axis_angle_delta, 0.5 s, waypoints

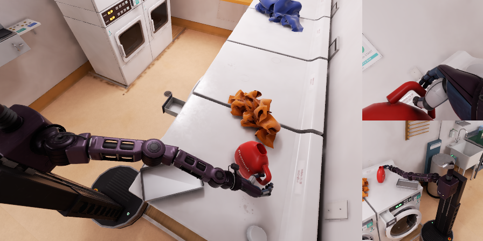R 350 -860 136, 81 -55 -23, -56 -83 0, 28, tips 13 19 104, 18 60 105, 3 60 105, -10 60 102, -23 62 92. Camera 65 -646 805, 48 27 -84, 47 -88 -2

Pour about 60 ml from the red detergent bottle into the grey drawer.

position: 0.4 -0.3 -0.1; gripper: 2.3; thumb: 0.0 0.4 0.0; index: 0.0 -0.5 0.0; middle: 0.0 -0.4 0.0; ring: 0.0 -0.5 0.0; little: 0.0 -0.5 0.0
